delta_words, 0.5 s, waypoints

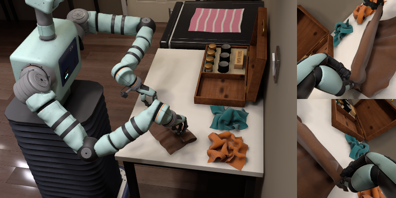R 18 1015 1038, 0 100 0, 78 0 62, 0, tips 11 41 102, 18 43 104, 3 44 104. L -96 1018 1221, -1 100 0, -100 -1 -5, 0, tips 12 -35 103, 18 -45 105, 4 -45 104. Base. Camera 1087, -6 62 78, 100 10 0

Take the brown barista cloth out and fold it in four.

R left 25 down 21 near 20 cw 2t505521487i498485492m500493496 L left 17 down 20 near 13 cw 7t505475487i498519490m500508496 B500500500
